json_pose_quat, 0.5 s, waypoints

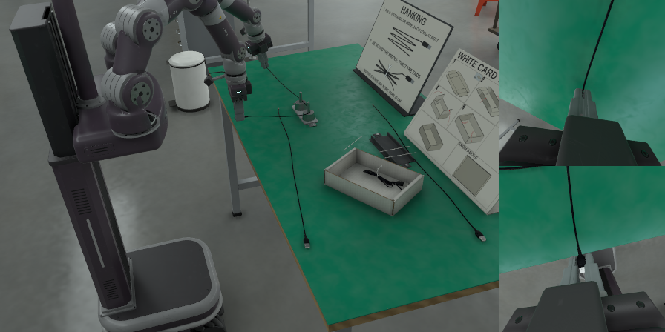R 388 25 60, 0 -1 -100, -7 -100 1, 14. L 597 452 38, 22 11 -97, -95 -17 -24, 2. Base. Camera 110 -1386 838, 17 81 -56, 97 -25 -7
{"right": {"position": [0.388, 0.025, 0.060], "rotation": [0.006, 0.999, -0.037, -0.001], "gripper": 0.014}, "left": {"position": [0.597, 0.452, 0.038], "rotation": [0.115, -0.764, 0.632, -0.052], "gripper": 0.002}, "base": [0.000, 0.000, 0.000]}

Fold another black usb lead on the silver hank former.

{"right": {"position": [0.462, 0.168, 0.102], "rotation": [-0.075, 0.934, -0.347, 0.037], "gripper": 0.000}, "left": {"gripper": 0.000}}
